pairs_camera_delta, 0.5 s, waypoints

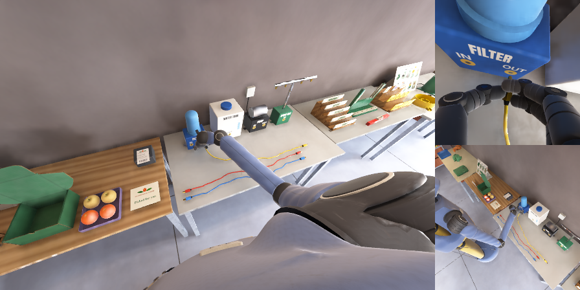R -100 -3 1099, -8 14 99, 87 -47 14, 0, tips 0 -14 161, 15 0 157, -15 16 161. Base. Head -24 49. Camera 890, 0 -65 -76

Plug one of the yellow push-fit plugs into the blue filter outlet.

position x=-4 y=-7 z=+7 rotation rx=-1.8 ry=+1.2 rz=+0.2 grip=+1 thumb thumb_x=+0 thumb_y=+17 thumb_z=-13 index index_x=+0 index_y=-3 index_z=-2 middle middle_x=+0 middle_y=-17 middle_z=-8 | base forward=+0 left=+0 turn_left=+0.0
